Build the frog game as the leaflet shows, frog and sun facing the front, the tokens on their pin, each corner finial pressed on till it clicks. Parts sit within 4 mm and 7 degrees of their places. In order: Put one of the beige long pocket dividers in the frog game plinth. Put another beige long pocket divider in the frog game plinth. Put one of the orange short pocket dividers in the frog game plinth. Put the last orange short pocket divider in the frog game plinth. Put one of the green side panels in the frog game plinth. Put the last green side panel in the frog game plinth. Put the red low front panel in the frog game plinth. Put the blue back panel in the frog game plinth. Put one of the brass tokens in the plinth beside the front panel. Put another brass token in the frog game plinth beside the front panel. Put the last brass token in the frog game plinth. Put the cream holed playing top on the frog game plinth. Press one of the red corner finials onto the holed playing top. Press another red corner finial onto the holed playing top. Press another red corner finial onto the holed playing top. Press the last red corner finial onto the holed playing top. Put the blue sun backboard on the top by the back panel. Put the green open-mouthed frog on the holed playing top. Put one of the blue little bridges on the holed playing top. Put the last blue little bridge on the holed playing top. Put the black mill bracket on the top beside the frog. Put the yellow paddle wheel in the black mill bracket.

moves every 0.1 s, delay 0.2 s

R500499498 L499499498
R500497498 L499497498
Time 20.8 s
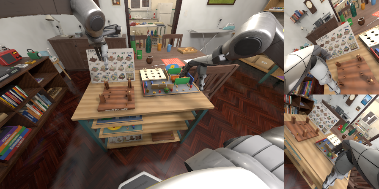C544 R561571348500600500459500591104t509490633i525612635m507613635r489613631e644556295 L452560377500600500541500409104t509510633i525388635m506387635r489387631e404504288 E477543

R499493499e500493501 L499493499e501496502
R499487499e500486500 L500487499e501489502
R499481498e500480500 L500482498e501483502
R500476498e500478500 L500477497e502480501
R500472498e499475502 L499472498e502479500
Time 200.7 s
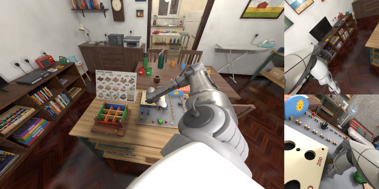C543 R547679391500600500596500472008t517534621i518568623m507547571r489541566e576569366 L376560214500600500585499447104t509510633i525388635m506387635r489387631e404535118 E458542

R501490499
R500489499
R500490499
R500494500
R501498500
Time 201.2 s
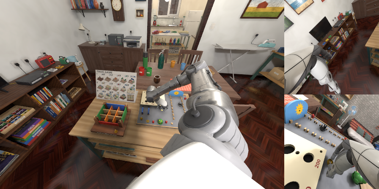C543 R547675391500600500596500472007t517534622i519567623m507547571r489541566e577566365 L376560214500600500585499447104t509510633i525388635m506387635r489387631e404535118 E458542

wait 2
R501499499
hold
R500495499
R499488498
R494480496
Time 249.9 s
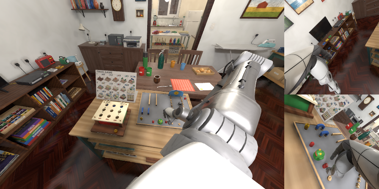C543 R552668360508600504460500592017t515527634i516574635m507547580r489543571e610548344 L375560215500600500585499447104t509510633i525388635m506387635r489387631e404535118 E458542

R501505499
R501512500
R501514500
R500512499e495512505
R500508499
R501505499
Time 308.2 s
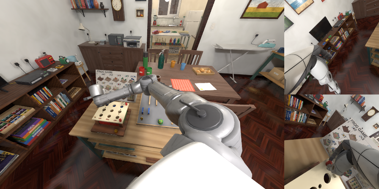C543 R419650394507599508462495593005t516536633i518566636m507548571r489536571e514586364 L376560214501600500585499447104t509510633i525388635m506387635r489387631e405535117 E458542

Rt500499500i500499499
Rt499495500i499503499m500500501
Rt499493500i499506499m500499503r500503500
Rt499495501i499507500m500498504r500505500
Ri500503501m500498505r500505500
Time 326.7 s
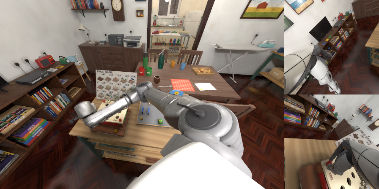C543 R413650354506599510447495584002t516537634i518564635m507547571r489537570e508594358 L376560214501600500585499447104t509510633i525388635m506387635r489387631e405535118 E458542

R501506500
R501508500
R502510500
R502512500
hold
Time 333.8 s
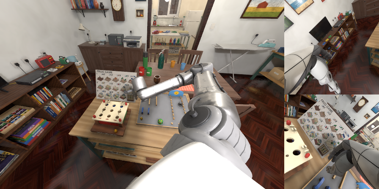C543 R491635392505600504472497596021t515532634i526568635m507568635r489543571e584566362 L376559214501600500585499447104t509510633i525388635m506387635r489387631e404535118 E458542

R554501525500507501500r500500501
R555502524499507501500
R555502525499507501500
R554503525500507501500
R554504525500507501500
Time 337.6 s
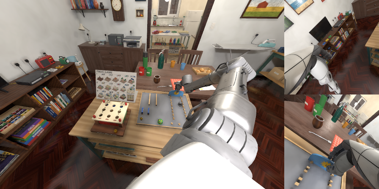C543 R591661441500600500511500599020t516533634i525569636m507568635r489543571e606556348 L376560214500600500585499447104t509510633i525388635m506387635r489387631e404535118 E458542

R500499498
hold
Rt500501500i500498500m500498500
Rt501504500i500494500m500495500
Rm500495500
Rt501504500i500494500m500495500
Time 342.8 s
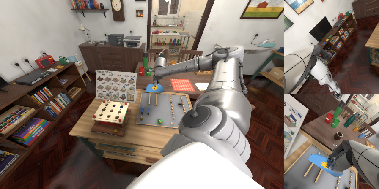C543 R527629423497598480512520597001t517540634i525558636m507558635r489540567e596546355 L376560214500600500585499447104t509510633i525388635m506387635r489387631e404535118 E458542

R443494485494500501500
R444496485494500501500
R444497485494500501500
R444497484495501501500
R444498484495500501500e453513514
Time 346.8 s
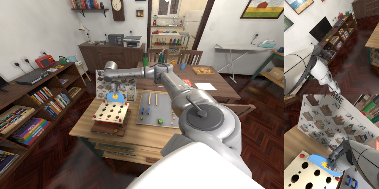C543 R446635399493590457511543589001t517540634i525558636m507558635r489540567e533571371 L376560214500600500585499447104t509510633i525388635m506387635r489387631e405535118 E458542

R499501502
R499500502501500500500
R499500500503500500500
R499499495509500499500
R499497489515500498500e500497501
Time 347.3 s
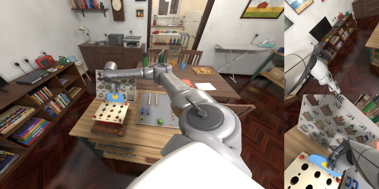C543 R445636401494590458512543590001t517540634i525558636m507558635r489540567e531572371 L376560214500600500585499447104t509510633i525388635m506387635r489387631e405535118 E458542

R500497486518500498500
R500498485518500498500
R500500485517500498500
R500501486515500498500
R501501492509500499500
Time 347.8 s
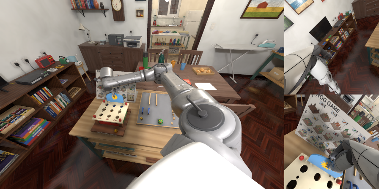C543 R444635397496598483512518598001t517541634i525558636m507558635r489540567e532571371 L376560214501600500585499447104t509510633i525388635m506387635r489387631e405535118 E458542

R501500497
hold
hold
R501499498502500500500
R501499496504500500500
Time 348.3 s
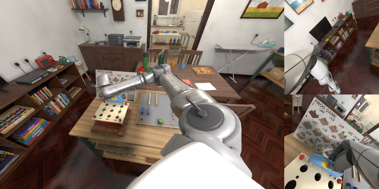C543 R444636393498600497512503599001t517541634i525558636m507558635r489540567e531573371 L376560214501600500585499447104t509510633i525388635m506387635r489387631e405535118 E458542

R501502496
R501505498
R501504500
R502503500
R502501500
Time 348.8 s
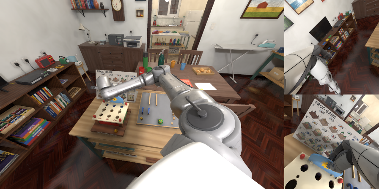C543 R444637392498600501512500599001t517541634i525558636m507558635r489540567e531574371 L376560214501600500585499447104t509510633i525388635m506387635r489387631e405535118 E458542

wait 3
Rt501507498i499496499m500497499r500499501
Rt500499500i500499500m500499500r500499500
Ri500501500m500501500r500501500
Rr500501499
Rt500500499i500501500m500502500
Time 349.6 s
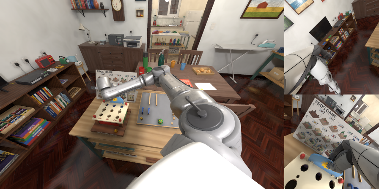C543 R444637393498600501512500599003t517540635i525558636m507558635r489540568e531575371 L376560214501600500585499447104t509510633i525388635m506387635r489387631e405535118 E458542

Rt500499500i500502500
Rt499495500i500506500m500505500
Rt499492500i500510499m500508500r500501502
Rt499495500i500507500r500502503
Rt500498500i500504500r500502503
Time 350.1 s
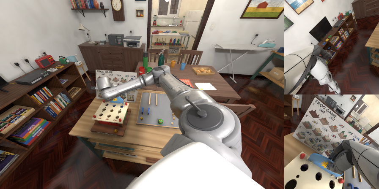C543 R444638393498600500512500599008t516537634i525562636m507561635r489541567e531575370 L376560214501600500585499447104t509510633i525388635m506387635r489387631e405535118 E458542

Rm500502500r500502502
hold
hold
Rr500500501
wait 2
Re499511497
Re500527493
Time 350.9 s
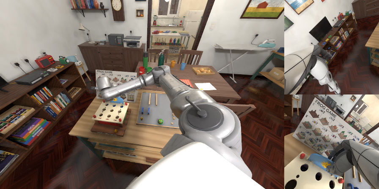C543 R444638393498600500512500599021t516532634i525569636m507569635r489543571e531575370 L376560214501600500585499447104t509510633i525388635m506387635r489387631e405535118 E458542

R501500499e500541488
Re497548483
R501500500e494548480
Re491546477
Re489544475
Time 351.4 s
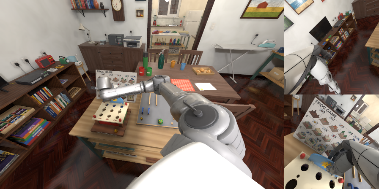C543 R443638392498600500512500599021t516532634i525569636m507569635r489543571e531590366 L376560214501600500585499447104t509510633i525388635m506387635r489387631e405535118 E458542

Re486541472
Re482538470
R501500499501500499500e484529474
R502501499e490515486
hold
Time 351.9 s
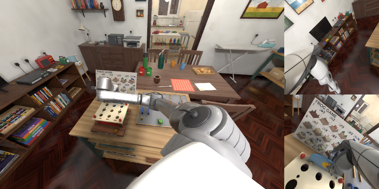C543 R444638393498600500512501599021t516532634i525569636m507569635r489543572e526613352 L376560214501600500585499447104t509510633i525388635m506387635r489387631e405535118 E458542

hold
hold
R503489501
R506478503t499496500i500504500m500504500
R517471509500498500500t499493500i500507500m500507500
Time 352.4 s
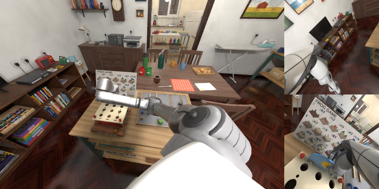C543 R444638393499600500512500599021t516532634i525569636m507569635r489543572e523617348 L376560214501600500585499447104t509510633i525388635m506387635r489387631e405535118 E458542

R529469515500496500500t498490500i500510500m500510500
R544477517500494500500t498490500i500511500m500511500
R555487515500491500500t498490500i500510500m500510500e554496508
R561497508500487500500e567499501
R561503499500484500500e572501493
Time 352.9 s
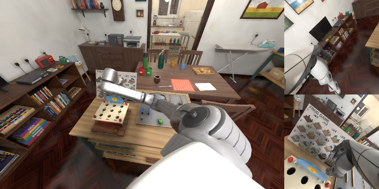C543 R456625398499600501507499600041t514522634i525580636m507580635r489543572e533613353 L376560214501600500585499447104t509510633i525388635m506387635r489387631e405535118 E458542

R560508490500482500500e575500484
R558512483499480500500
R556514477499478500500
R554516474500477500500
R551518470500477500500
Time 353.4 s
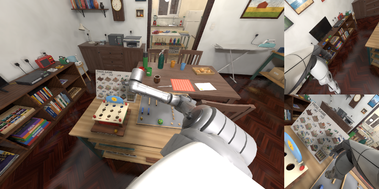C543 R487628397499600501476499597054t513516634i525586636m507586635r489543572e573613348 L376560214501600500585499447104t509510633i525388635m506387635r489387631e405535118 E458542

R549520467499477499500
R547521466499477499500
R545522465499477500500
R543525464500479500500
R541527464500480500500
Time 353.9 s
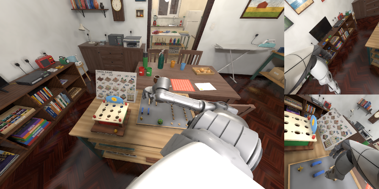C543 R515638381500600501436499577054t513516634i525586636m507586635r489543572e610605325 L376560215501600500585499447104t509510633i525388635m506387635r489387631e404535118 E458542

R536527467499482500500
R529527472499485500500
R521527479499488500500
R514525486500492500500
R508519492500496500500
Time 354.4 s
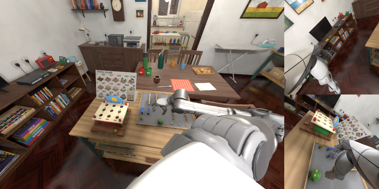C543 R535652363499600501413499549054t513516634i525586636m507586635r489543572e630590304 L375560215500600500585499447104t509510633i525388635m506387635r489387631e404535119 E458542

R504512497
R501506499
hold
hold
hold
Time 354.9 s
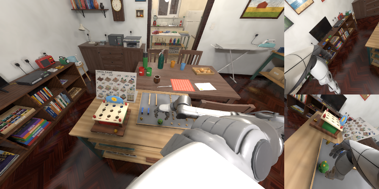C543 R539661359499600501409499542054t513516634i525586636m507586635r489543572e632590300 L375560215500600500585499447104t509510633i525388635m506387635r489387631e404535118 E458542

hold
R501506499
R501512499500499500500
R500514499
R500514499
R500513499
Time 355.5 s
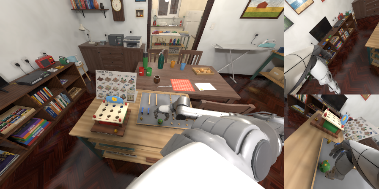C543 R539664359499600501409499541054t513516634i525586636m507586635r489543572e631591300 L375560215500600500585499447104t509510633i525388635m506387635r489387631e404535118 E458542

R500511500
R501508500
R501505499
hold
hold
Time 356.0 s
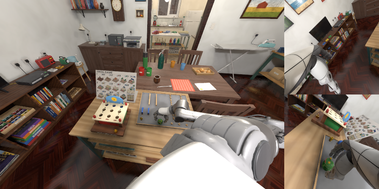C543 R539670359499600501409499541054t513516634i525586636m507586635r489543572e629595300 L375560215500600500585499447104t509510633i525388635m506387635r489387631e404535118 E458542

hold
Rt501506500i500496500m500496500
Rt501508500i500495500m500495500
Ri500495500m500495500
Rt501505500i500494500m500495500
Rt501504500i500494500m500495500
Rt501505500i500494500m500495500
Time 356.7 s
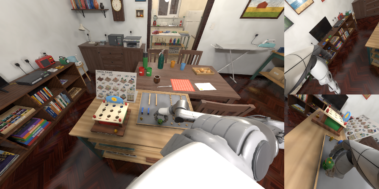C543 R539671359499600501409499541042t514522634i525581636m507581635r489543572e629596299 L375560215500600500585499447104t509510633i525388635m506387635r489387631e404535118 E458542

Rt501505500i500494500m500495500
Rt501505500i500494500m500495500
Rt501505500i500494500m500495500
Rt500502500i500494500m500498500
Rt500504499i500497499m500498499
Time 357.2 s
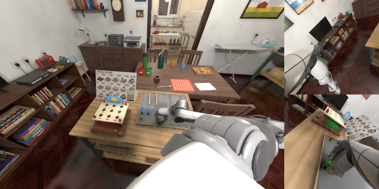C543 R539671359499600501409499541027t515529635i525571636m507573635r489543572e629596299 L375560215500600500585499447104t509510633i525388635m506387635r489387631e404535118 E458542

Rt501510497i499496498m500496498r500500498
Rt501515495i499494497m500494497r500500497
Rt501515496m500493498r500500497
Rt501514496i499493498m499492497r500500497
Rt501514496r500500497
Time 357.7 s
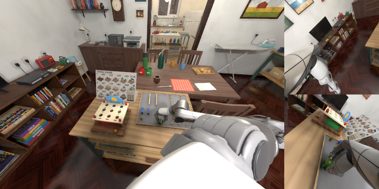C543 R539671359499600501409499541024t515530634i526569635m507573635r489543570e629596299 L375560215500600500585499447104t509510633i525388635m506387635r489387631e404535118 E458542

Rt501514496r500500497
Rt501514496r500500497
Rt501514496r500501497
Rr499498501
Rr499499501
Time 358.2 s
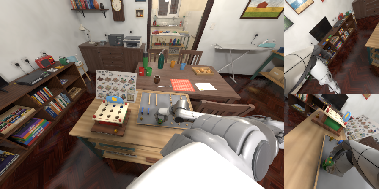C543 R539671359499600501409499541024t515531634i525569635m506573635r489543565e629596299 L375560215500600500585499447104t509510633i525388635m506387635r489387631e404535118 E458542

hold
Rr500499501
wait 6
R500496500
R500492500
R501487499
R501483499
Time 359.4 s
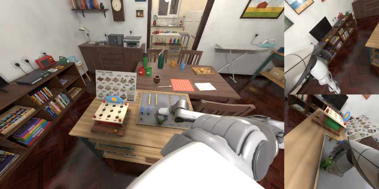C543 R539670359499600501409499541022t516532634i525569635m506571634r489541566e629595299 L375560215500600500585499447104t509510633i525388635m506387635r489387631e404535118 E458542

R500485499
R500491500
R501496500
hold
R500499499
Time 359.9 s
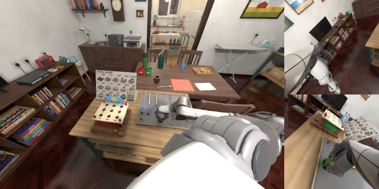C543 R539664359499600501409499541020t516533633i525569635m506570634r489541566e631591301 L375560215500600500585499447104t509510633i525388635m506387635r489387631e404535119 E458542

hold
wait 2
R498490501e500499502
R494480504
R485474509501499499500
R475472515
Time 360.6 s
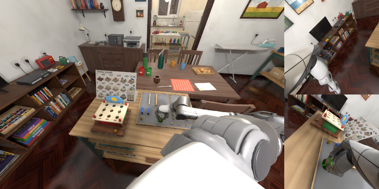C543 R538661359499600501409499541020t516533633i525569635m506570634r489541566e631590301 L375560215500600500585499447104t509510633i525388635m506387635r489387631e404535118 E458542

R465473520502498499500
R458475522503498499500
R456478522503498500500
R456481520503498500500
R455484517503497500500
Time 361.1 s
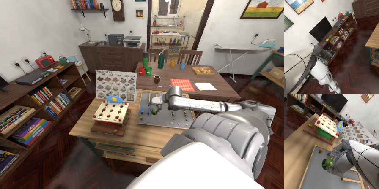C543 R523648368501600504408500539020t516533633i525569635m506570634r489541566e624590317 L375560215500600500585500447104t509510633i525388635m506387635r489387631e404535118 E458542

R453486515503497500500
R451488513503497500500e457520533
R449488511504497499500e452522531
R446490508505497499500
R444492504505497500500
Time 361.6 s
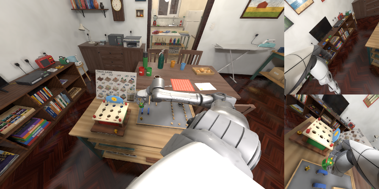C543 R498640377503600509406499534020t516533633i525569635m506570634r489541566e603598338 L376560215500600500585500447104t509510633i525388635m506387635r489387631e404535118 E458542

R444493499504496500500
R446495496504496500500
R450498493504497500500
R455500490504498500500
R461502488503498500500
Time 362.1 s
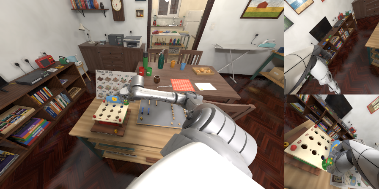C543 R467636379504599517404499528020t516533633i525569635m506570634r489541566e574607351 L376560214500600500585499447104t509510633i525388635m506387635r489387631e404535118 E458542

R466505488502498500500
R472507489502498501500
R477508490502499501500
R484509491
R490510493
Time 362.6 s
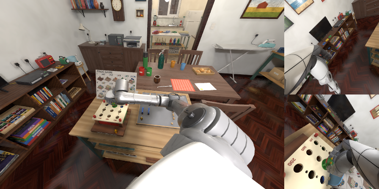C543 R446638374504598522403499525020t516533633i525569635m506570634r489541566e553613353 L376560214500600500585499447104t509510633i525388635m506387635r489387631e405535118 E458542

R495508496
R499506499
R501503500
hold
hold
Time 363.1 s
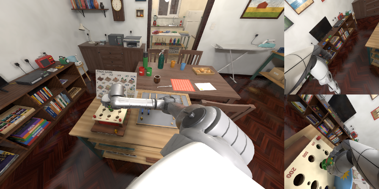C543 R440643371504597522403498524020t516533633i525569635m506570634r489541566e548617351 L376560214501600500585499447104t509510633i525388635m506387635r489387631e405535118 E458542

R501502499501500500500
R502505499
R502507499
R501507500
R501506500
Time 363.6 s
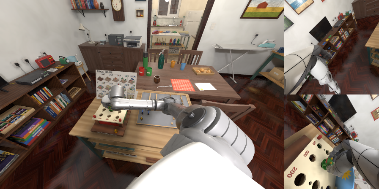C543 R441645371504597523403498524020t516533633i525569635m506570634r489541566e548618350 L376560214501600500585499447104t509510633i525388635m506387635r489387631e405535118 E458542

R502506500
R502505500
R501503500
hold
hold
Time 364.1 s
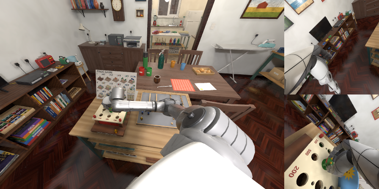C543 R440648371504597523403498524020t516533633i525569635m506570634r489541566e548619349 L376560214501600500585499447104t509510633i525388635m506387635r489387631e405535118 E458542

hold
Rt501506498i499497499m500498499r500499501
Rt500501500i500500501m500500501r500500499
Rt500499500i500501500m500501500r500501500
Rr500501500
Rt500499500i500501500m500502500
Ri500502500m500502500
Rt499496500i500506500m500507501
Rt498490500i500509500m500513501r500501502
Rt498490500i500509500m501513501r501501504
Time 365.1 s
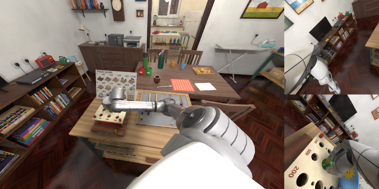C543 R440649371504597523403498524024t515530634i525571636m506570633r489542566e548619349 L376560214501600500585499447104t509510633i525388635m506387635r489387631e405535118 E458542

Rm501505501
Rr500501503
Rm500498500
hold
hold
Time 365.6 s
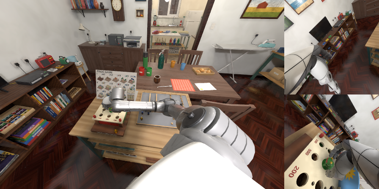C543 R440649371504597523403498524046t514520634i525581635m507583635r489543571e548619349 L376560214501600500585499447104t509510633i525388635m506387635r489387631e405535118 E458542

hold
R503490500t500503500i500497500m500497500
R506480501t501506500i500495500m500496500
R516473504499499500500t501504500i500495500m500496500
R528470507497498501500t500503500i500495500m500496500
R543477511495497501500t500502500i500496500m500496500
R553488514494497500500t500503500m500496500
